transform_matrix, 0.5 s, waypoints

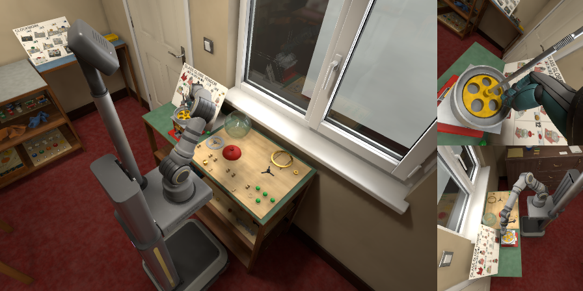R 427 375 1000, -1 -1 -100, 34 94 -1, 0, tips 13 36 104, 20 42 105, 6 42 105. Base. Camera -232 -569 1920, 46 49 -74, 73 -68 0
matrix: -0.940 0.341 -0.011 0.427 0.341 0.940 -0.008 0.375 0.007 -0.011 -1.000 1.000; gripper: 0.000; thumb: 0.013 0.036 0.104; index: 0.020 0.042 0.105; middle: 0.006 0.042 0.105
base: 0.000 0.000 0.000

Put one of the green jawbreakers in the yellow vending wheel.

matrix: -0.940 0.340 -0.010 0.452 0.340 0.940 -0.007 0.370 0.007 -0.010 -1.000 1.004; thumb: 0.013 0.030 0.104; index: 0.021 0.050 0.106; middle: 0.006 0.050 0.105
